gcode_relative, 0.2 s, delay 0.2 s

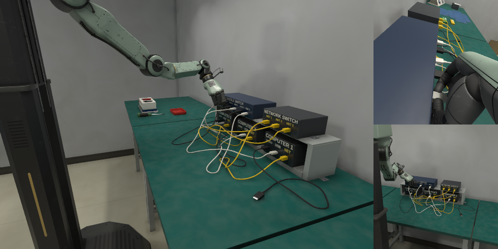R 756 120 949, 34 -8 -94, -22 -98 0, 1, tips 17 42 128, 24 69 132, 8 54 75, -13 52 68. Base. Camera 215 -923 1211, 28 91 -30, 95 -30 -2

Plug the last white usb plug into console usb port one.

G91 G1 X-7.5 Y0.5 Z0.1 A0.2 B-0.5 C1.4 S0.0
M100 (thumb) -0.1 -0.3 0.9
M100 (index) 0.0 1.6 0.4
